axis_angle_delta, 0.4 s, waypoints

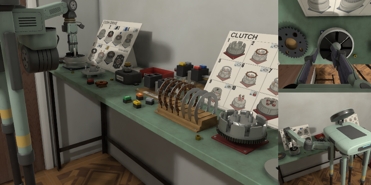R 559 505 109, 0 0 -100, -1 -100 0, 41. Base. Camera -61 -1011 356, 57 76 -31, 81 -59 1

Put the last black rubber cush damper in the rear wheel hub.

position: 0.0 0.0 0.0; rotation: 0.01 0.22 0.98 0.6; gripper: 0.1
base: 0.0 0.0 0.0
